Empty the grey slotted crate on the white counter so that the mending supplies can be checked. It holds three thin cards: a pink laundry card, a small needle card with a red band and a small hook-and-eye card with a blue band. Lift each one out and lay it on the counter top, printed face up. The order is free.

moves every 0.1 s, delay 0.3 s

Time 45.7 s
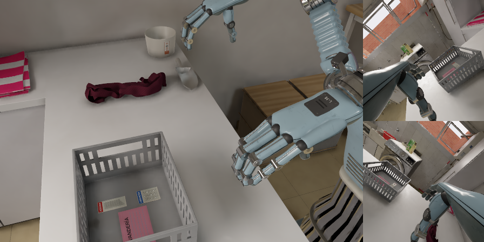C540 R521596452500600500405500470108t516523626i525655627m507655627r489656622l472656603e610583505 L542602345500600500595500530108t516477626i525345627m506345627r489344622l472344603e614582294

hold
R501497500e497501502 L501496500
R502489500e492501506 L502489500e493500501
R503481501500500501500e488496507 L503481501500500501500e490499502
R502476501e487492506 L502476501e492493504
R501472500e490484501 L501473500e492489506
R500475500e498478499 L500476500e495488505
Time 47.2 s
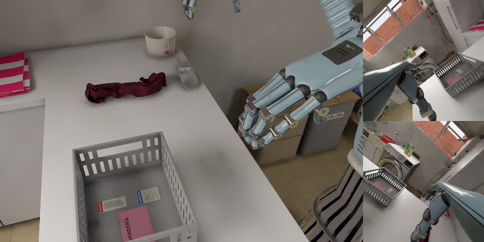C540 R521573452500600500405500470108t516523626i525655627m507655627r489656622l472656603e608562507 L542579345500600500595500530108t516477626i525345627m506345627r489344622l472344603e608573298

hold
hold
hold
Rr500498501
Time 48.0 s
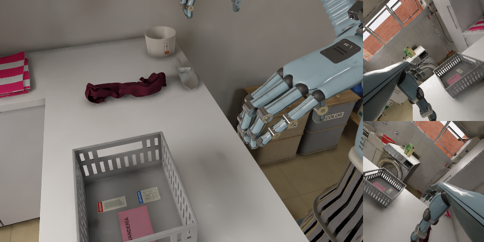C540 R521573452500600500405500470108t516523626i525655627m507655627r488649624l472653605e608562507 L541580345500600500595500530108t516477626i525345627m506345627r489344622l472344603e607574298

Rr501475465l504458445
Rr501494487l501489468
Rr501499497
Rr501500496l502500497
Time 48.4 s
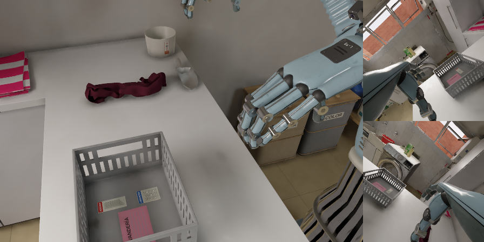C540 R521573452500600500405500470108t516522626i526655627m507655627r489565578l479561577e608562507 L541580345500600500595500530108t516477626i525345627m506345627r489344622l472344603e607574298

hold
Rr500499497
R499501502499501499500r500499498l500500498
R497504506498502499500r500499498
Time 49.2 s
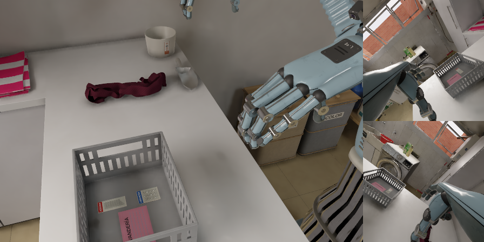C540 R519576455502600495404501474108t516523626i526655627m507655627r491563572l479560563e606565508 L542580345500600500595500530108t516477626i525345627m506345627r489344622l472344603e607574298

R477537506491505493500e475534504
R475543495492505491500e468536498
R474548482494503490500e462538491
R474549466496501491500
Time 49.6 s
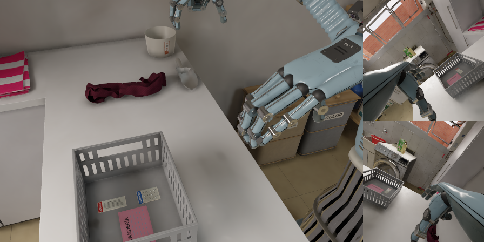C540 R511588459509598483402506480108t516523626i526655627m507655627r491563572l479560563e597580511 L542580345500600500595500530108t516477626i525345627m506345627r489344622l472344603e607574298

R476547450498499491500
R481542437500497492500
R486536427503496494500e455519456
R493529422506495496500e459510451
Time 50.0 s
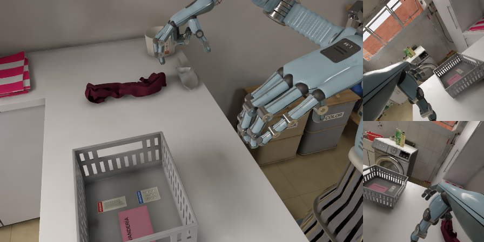C540 R499612441526593476404522481108t516523626i526655627m507655627r491563572l479560563e578596503 L541580345500600500595500530108t516477626i525345627m506345627r489344622l472344603e606574298

R500521421508494499500e464504448
R505515423509493502500e470500447
R509508430509494504500e477495449
R512504439509495505500e483492452
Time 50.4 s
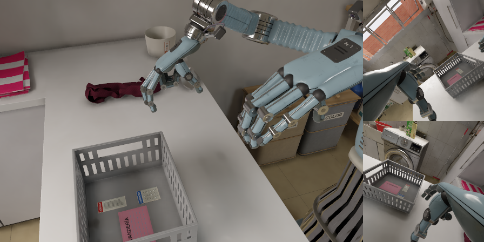C540 R497624411533593486407530476108t516523626i526655627m507655627r491563572l479560563e559601481 L541580345500600500595500530108t516477626i525345627m506345627r489344622l472344603e607574298

R512501449508495506500e489491461
R510500461506496506500e493492469
R508499472504497504500e496495477
R506498484502498502500e498497486
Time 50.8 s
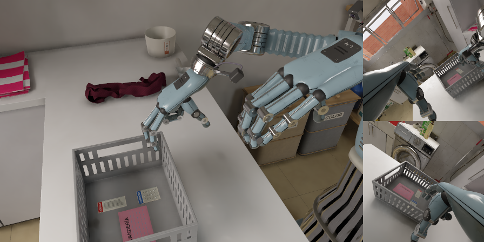C540 R501626384528596502408527473108t516523626i526655627m507655627r491563572l479560563e551598460 L541580345500600500595500530108t516477626i525345627m506345627r489344622l472344603e607574298

R503499494e499499494
R501500499500500501500
hold
L501499500
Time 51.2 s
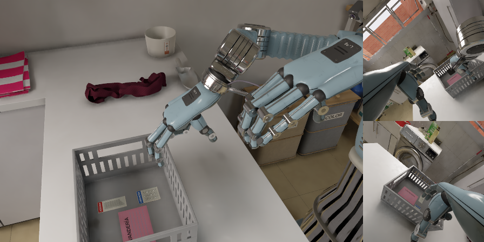C540 R503626376524597508408525471108t516523626i526655627m507655627r491563572l479560563e550596453 L541580345500600500595500530108t516477626i525345627m506345627r489344622l472344603e607574298

R500499501
hold
R501505500 L503501496
R503519500500500498500 L509503485e521496485
R506530500 L515504476e535490479
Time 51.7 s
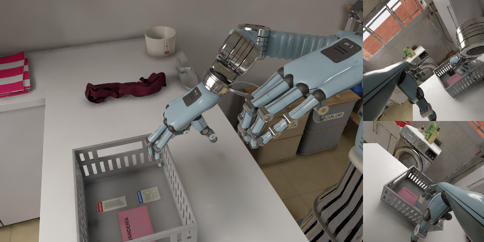C540 R503626376523597507407524471108t516523626i526655627m507655627r491563572l479560563e550596453 L542580345500600500595500530108t516477626i525345627m506345627r489344622l472344603e607574298

R508531501500500498500 L517504474e536496478
R509525503500500498500 L517505474e531503481
R512518504501500498500 L516506474
R518510505501500498500 L516505474
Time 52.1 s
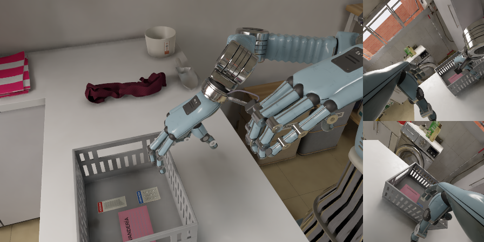C540 R505635376525597508408526471108t516523626i526655627m507655627r491563572l479560563e550602455 L546581337500600500595500530108t516477626i525345627m506345627r489344622l472344603e619572291

R525503508501500497500 L517505474
R530499510501500496500 L517505474
R534499511501500496500 L517505474
R536498511501500496500 L516505474
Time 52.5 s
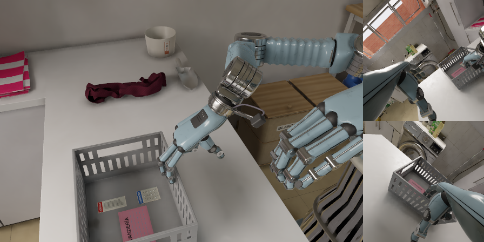C540 R511642378528596508409529472108t516523626i526656627m507656627r491563572l479560563e551605459 L553584326500600500596500530108t516477626i525345627m506345627r489344622l472344603e632575283

R537498511502500495500e502495509 L516505474
R536498511502500495500e502494509 L514504478
R537497511502499495500i499499501 L508501489
R536497511502499495500m501499501e502493508 L502500498
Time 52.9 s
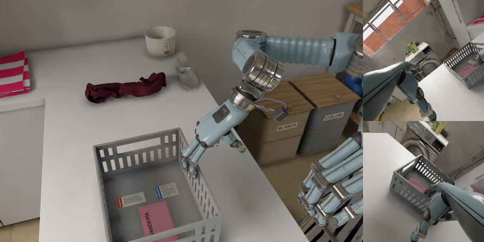C540 R527642383532594509410534472108t516523626i526656627m507656627r491563572l479560563e552604464 L560587314500600500596500530108t516477626i525345627m506345627r489344622l472344603e648577280

R533498511501500495500e503486509
R530498510501500496500m500498500e503487507
R526498508502500496500i500499500e502489504
R514495504e501486502
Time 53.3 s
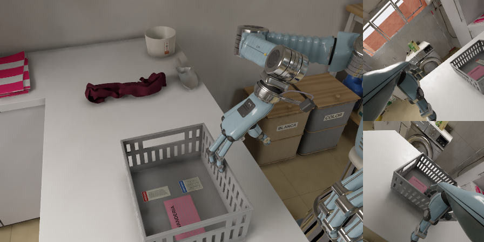C540 R543641388538592511412539472108t516523626i525656628m507656627r491563572l479560563e553601468 L563587310500600500596500530108t516477626i525345627m506345627r489344622l472344603e652577279

R493486498500500500500e501483500
R475478493499500503500m500501500e500485496
R467473491498500504500m500501500
R464475493498500505500
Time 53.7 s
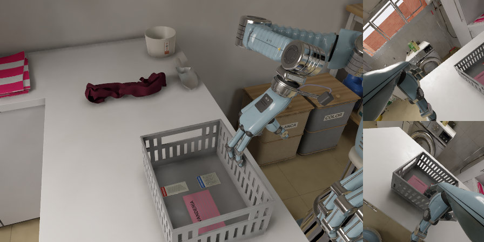C540 R551639391541590513414543473108t516523626i525655628m507654627r491563572l479560563e554595469 L563588310500600500595499530108t516477626i525345627m506345627r489344622l472344603e652577279

R459482496499500505500
R455490500499500505500
R452497503498500505500
R450502506498500505500
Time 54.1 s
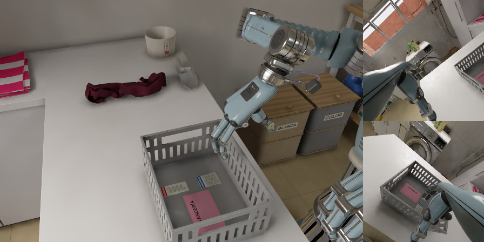C540 R536628387535593510411537472108t516523626i525655628m507655627r491563572l479560563e553591467 L563587309500600500595500530108t516477626i525345627m506345627r489344622l472344603e652577279

R449504507499500506500
R458503505499500505500
R478502503
hold
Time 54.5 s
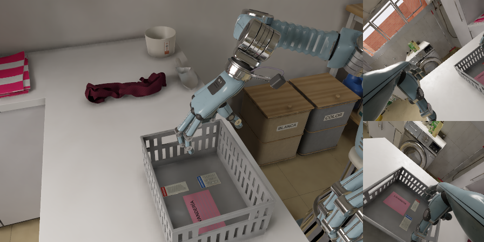C540 R514627389530595509410531471108t516523626i525655628m507655627r491563572l479560563e553593466 L563587310500600500595500530108t516477626i525345627m506345627r489344622l472344603e652577279

hold
hold
R498517504500498506500
R497533509500496510500
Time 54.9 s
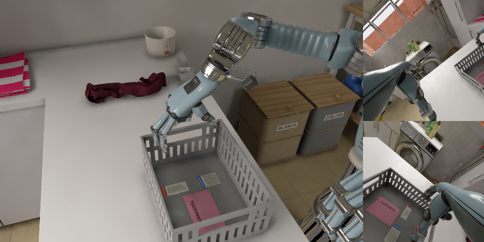C540 R505628390527596508409528471108t516523626i525655628m507655627r491563572l479560563e553594466 L563587310500600500595500530108t516477626i525345627m506345627r489344622l472344603e652577279

R498539509500495510500
R499539506500496508500
R499540503499498506500
R499539502498499505500
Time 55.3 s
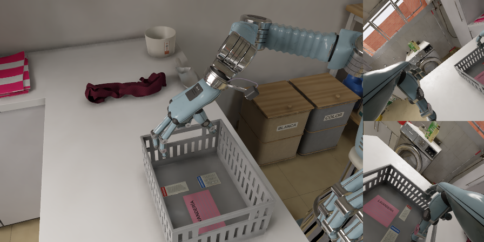C540 R504639392515598510407518466108t516523626i525655628m507655627r491563572l479560563e555600473 L563587310500600500595500530108t516477626i525345627m506345627r489344622l472344603e652577279

R498537501498500504500
R498533499499500503500
R497527499
R497522499
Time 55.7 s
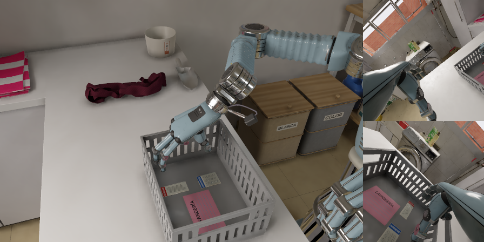C540 R502657393507599508407509464108t516523626i525655628m507655627r491563572l479560563e557610477 L563587310500600500595500530108t516477626i525345627m506345627r489344622l472344603e652577279

R498517499
R498512500
R500506500
hold
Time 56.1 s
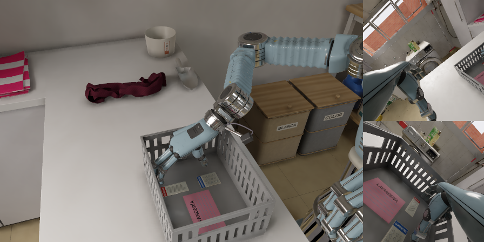C540 R501666393506600508407508464108t516523626i525655628m507655627r491563572l479560563e557616476 L563587310500600500595500530108t516477626i525345627m506345627r489344622l472344603e652577279

hold
hold
R499501500
R499502498
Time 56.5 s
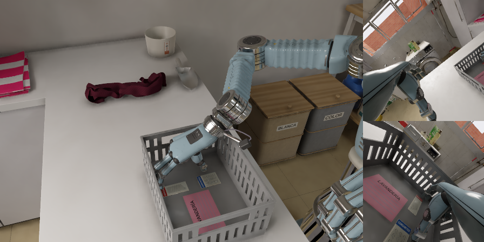C540 R501669393506600508407508464108t516523626i525655628m507655627r491563572l479560563e558617476 L563587310500600500595500530108t516477626i525345627m506345627r489344622l472344603e652577279

R499504497
R499504498
R500505500
R500505501
R500506501
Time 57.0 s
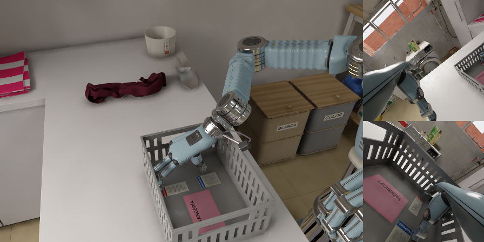C540 R500670392506600508407508464108t516523626i525655628m507655627r491563572l479560563e557618474 L563587310500600500595500530108t516477626i525345627m506345627r489344622l472344603e652577279

R500505500
R500500500500500500500i501501500
hold
hold
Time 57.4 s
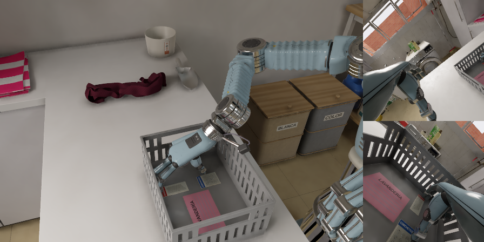C540 R500672392505600507407508464108t516523626i525655627m507655627r491563572l479560563e558620475 L563587310500600500595500530108t516477626i525345627m506345627r489344622l472344603e652577279

hold
Rm500501500
Ri500499500
Rt500501500i500498500m500499500
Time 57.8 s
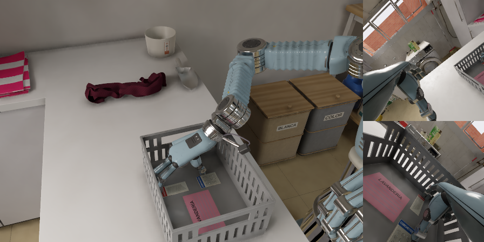C540 R500672392505600507407508464108t516523626i526656627m507655627r491563572l479560563e558619475 L563587310500600500595500530108t516477626i525345627m506345627r489344622l472344603e652577279

R501500500t500508502i500488500m500488500
R502500500500499499500t500510502i500488500
Rt500510500i500488500m500488500
R501501501t500512499i500488500m500488500
R501501501501499499500t500510499i500488500m500488500
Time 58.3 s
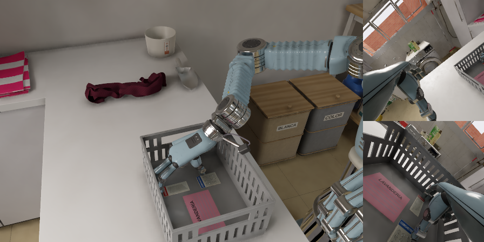C540 R501672392506600507407508464100t516529628i526646627m507645627r491563572l479560563e558619475 L563587309500600500595500530108t516477626i525345627m506345627r489344622l472344603e652577279

Ri500488500m500488500
Rt500504498i500487500m500488500
R501500501500499499500t500504499i500487500m500488500
Rt500509500i500487500m500488500
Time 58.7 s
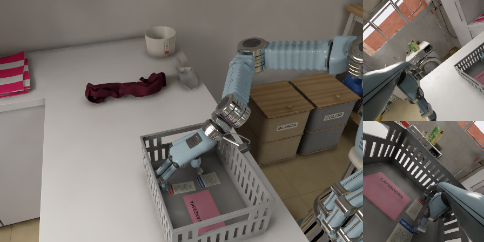C540 R501672392506599508408509463075t516540629i526632627m507630627r491563572l479560563e558619475 L563587310500600500595500530108t516477626i525345627m506345627r489344622l472344603e652577279

R500499500500499500500t500512500i500488500m500488500
R500499500500499499500t500512500i500495500m500495500
Rt500512499i500495500m500495500
R501500500501499500500t500512499
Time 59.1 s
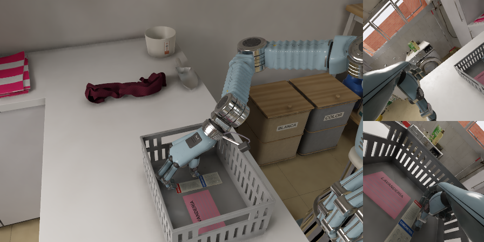C540 R501672392507599508408510461048t516550628i526615627m507615627r491563572l479560563e558619475 L563587310500600500595500530108t516477626i525345627m506345627r489344622l472344603e652577279

R501500500501499500500t500507499i500500501m500499500
R501500500500499499500t500503500i499496500m500496499r500500498l501500499
Rt500508499i499493499m500493498r500499496l501500497
R501500500500499499500t501512499i499490499m500491498l501500496
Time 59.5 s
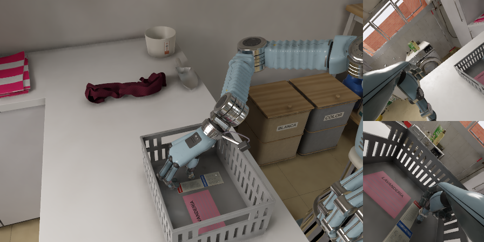C540 R501672392508599509409511460030t516564627i526611627m507610627r491563572l479560563e558618475 L563587310500600500595500530108t516477626i525345627m506345627r489344622l472344603e652577279

R501500500501499499500t501512498i499495499m500495499r500500496l501500496
R500499500501499499500t500497500i501506501m500506502r499501502l500500502
Rr499500503l500500502
R500500500500499499500t499493500
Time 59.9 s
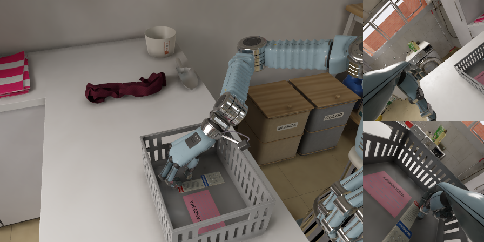C540 R502672392509599510410513459011t517575626i525602626m507602625r491562568l480560559e558618475 L563587310500600500595500530108t516477626i525345627m506345627r489344622l472344603e652577279

Rt499496499r500501501l501500502
R501500500501499499500t500500501
Ri500502501
R501501500500500499500t501500500
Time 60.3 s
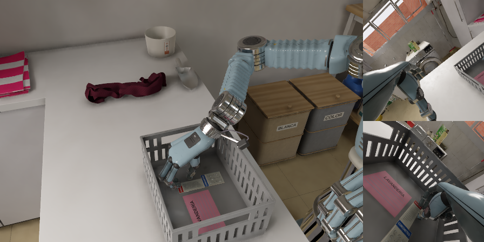C540 R502672392511599511410514458024t516569626i526609627m507609627r490563571l479560562e557618475 L563587310500600500595500530108t516477626i525345627m506345627r489344622l472344603e652577279

R501501500500499498500t500498500
Rt500500499
R501502500501499499500t500501499i500501500
R501502500501499499500t500501499
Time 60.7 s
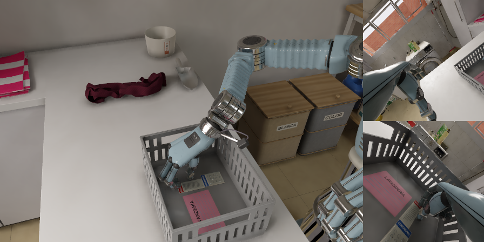C540 R502672392512599511411516457026t516567628i526610627m507609627r491563572l479560563e557617475 L563587310500600500595500530108t516477626i525345627m506345627r489344622l472344603e652577279

hold
R502502500501499498500
hold
R501502500501499498500
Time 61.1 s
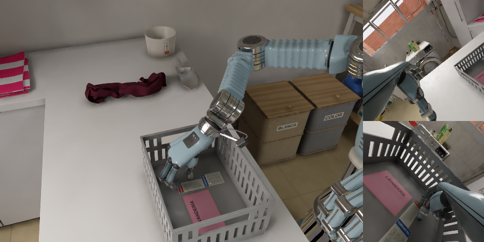C540 R502672392513598512412517456025t516568627i525610627m507609627r491563572l479560563e557617475 L563587310500600500595500530108t516477626i525345627m506345627r489344622l472344603e652577279

R501503500
R502503500501499499500
R504503500501499498500
R505502501502499497500
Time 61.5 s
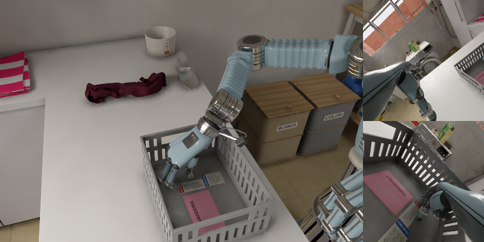C540 R502672392515598513413519455025t516568626i525610627m507609627r491563572l479560563e557616474 L563587310500600500595500530108t516477626i525345627m506345627r489344622l472344603e652577279

R506502502503500495500i501500502
R506503502503500495500
R506503502
R506504503
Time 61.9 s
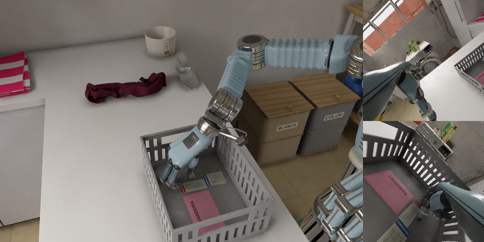C540 R504672392519597515414524455025t516568626i526610627m507609627r491563572l479560563e556615473 L563587310500600500595500530108t516477626i525345627m506345627r489344622l472344603e652577279

R506504503
hold
Ri500501501
Ri499501501
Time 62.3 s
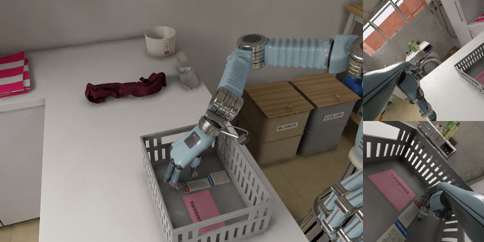C540 R506671393520597516414525455025t516568626i526610628m507609627r491563572l479560563e556615474 L563587310500600500595500530108t516477626i525345627m506345627r489344622l472344603e652577279

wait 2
R501502501
R500498499i500501500
R496497497
R490498496
R490501497
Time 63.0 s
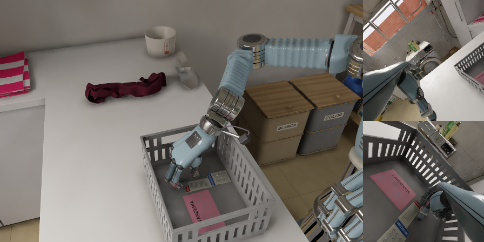C540 R506671393521596517415526455025t516568626i525610628m507609627r491563572l479560563e556615473 L563587310500600500595500530108t516477626i525345627m506345627r489344622l472344603e652577279

R495504498i500499500
R501504500
R505502502
R507501503
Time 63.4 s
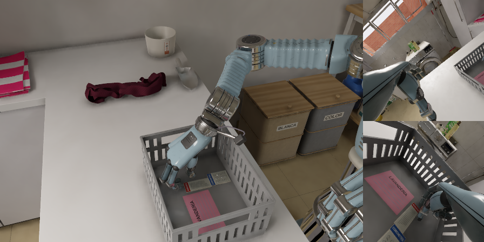C540 R503671391521596517415527455025t516568626i525611628m507609627r491563572l479560563e555615471 L563587310500600500595500530108t516477626i525345627m506345627r489344622l472344603e652577279

R507501503
R507501502i501500500
R506501502
hold
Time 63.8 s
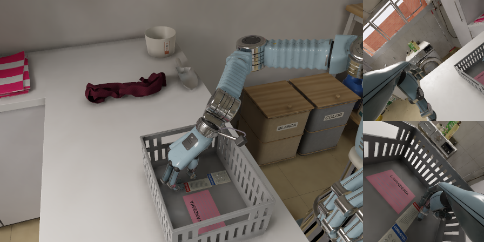C540 R505672392521596517415526455025t516568626i525609627m507609627r491563572l479560563e556616473 L563587310500600500595500530108t516477626i525345627m506345627r489344622l472344603e652577279

R502501501
hold
hold
hold
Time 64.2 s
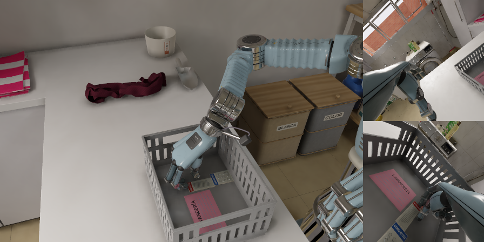C540 R506672392521596517415526455025t516568626i526610627m507609627r491563572l479560563e556616473 L563587309500600500595500530108t516477626i525345627m506345627r489344622l472344603e652577279

R500500500500501500500i499500500
R501499500
R501496501
R501492501
R503489501
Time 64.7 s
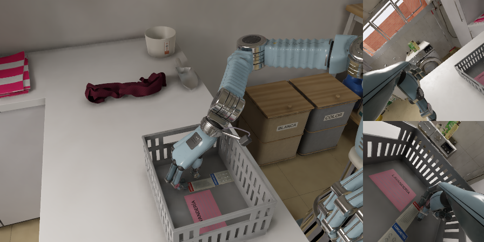C540 R507672392521596516414526456025t516568626i525610627m507609627r491563572l479560563e556616473 L563587309500600500595500530108t516477626i525345627m506345627r489344622l472344603e652577279

R504488501
R505488501
R505489502
R505490502501500499500e499491501
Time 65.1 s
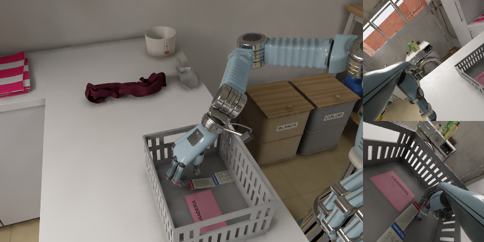C540 R508667393521596516414526456025t516568626i525610627m507610627r491563572l479560563e556614474 L563587310500600500595500530108t516477626i525345627m506345627r489344622l472344603e652577279

R504492501501500498500e498490498
R502494500502501496500e498494496
R501496500502501495500
R501497499502500495500
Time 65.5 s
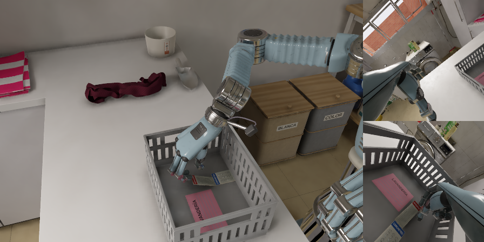C540 R510663393522596517414527456025t516568626i525610627m507609627r491563572l479560563e556610475 L563587310500600500595500530108t516477626i525345627m506345627r489344622l472344603e652577279

R500497500503500495500
R501496500504501494500
R501496500504502493500
R500497500504502492500
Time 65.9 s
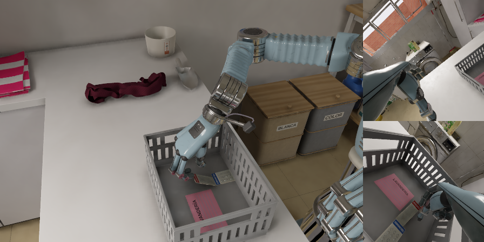C540 R510662394530593521417536458025t516568626i525610627m507610627r491563572l479560563e555609472 L563588310500600500595500530108t516477626i525345627m506345627r489344622l472344603e652577279

R500498500504502492500i501499500
R501498499504502492500
R501499499504502492500
R500499500504502492500
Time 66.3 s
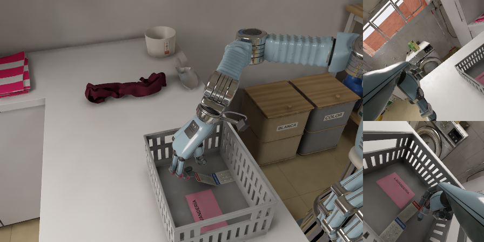C540 R511660394543587526421549464025t516568626i526610627m507610627r491563572l479560563e553607466 L563587309500600500595500530108t516477626i525345627m506345627r489344622l472344603e652577279

R500499500504502492500
R500498500504502492500
R500499500504502492500
R500500500504502492500i499500501
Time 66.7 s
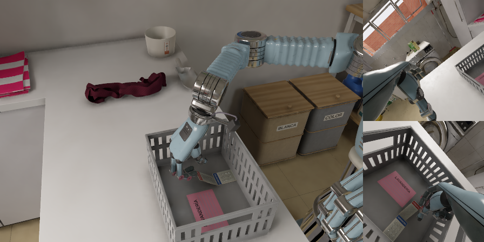C540 R511659393553580529426560469025t516568626i526609627m507610627r491563572l479560563e551606459 L563587310500600500595500530108t516477626i525345627m506345627r489344622l472344603e652577279

R500500500503502493500
hold
R500499500501500499500
hold
